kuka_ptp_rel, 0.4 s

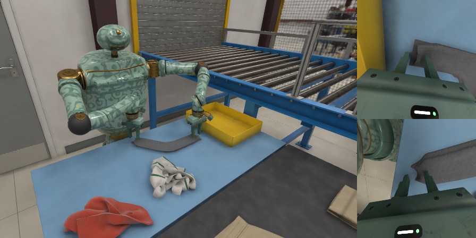R joints 83 15 -96 127 -148 113 -46, 292 -17 32, 0 0 -100, 85 53 0, 38. L joints 106 56 -116 107 -117 81 28, 476 293 32, 0 0 -100, -1 -100 0, 38. Torso joints 262. Base. Camera 1200 -436 655, -69 56 -46, 62 78 3

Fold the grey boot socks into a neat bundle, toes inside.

R: PTP_REL {A1 1.23, A2 -0.01, A3 0.40, A4 -0.64, A5 -0.28, A6 -1.65, A7 -0.28}
R: GRIP(50.3)
L: PTP_REL {A1 -0.42, A2 0.75, A3 1.56, A4 -0.50, A5 3.03, A6 -0.77, A7 -1.37}
L: GRIP(44.0)
